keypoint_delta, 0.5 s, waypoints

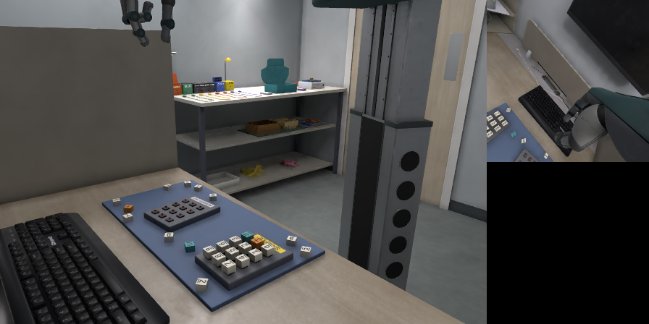R -143 -18 618, 10 99 10, -69 14 -71, 13, tips 15 27 125, 15 67 126, 6 44 74. Camera 365, 0 30 95, 100 0 0

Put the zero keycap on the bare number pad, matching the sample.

R500632499503500504496502498t500500500i500500500m500500500
